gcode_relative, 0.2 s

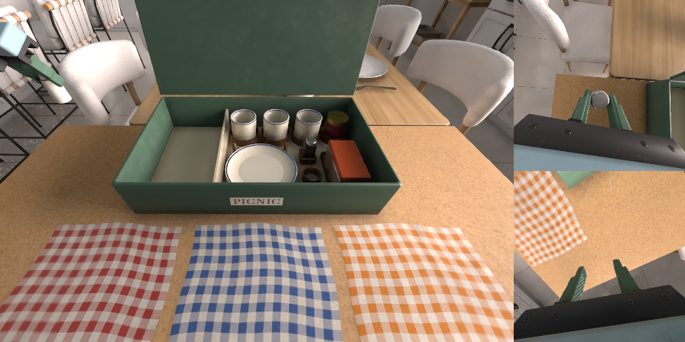R 466 -441 186, 1 0 -100, 96 -27 1, 50. L 707 457 177, 46 -8 -88, -15 -99 1, 30. Base. Head 0 48. Camera 241 0 393, 67 0 -74, 0 -100 0

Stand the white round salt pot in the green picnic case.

T2 G91 G1 X-10.2 Y-41.7 Z0.1 A0.2 B0.1 C-5.7 S0.0
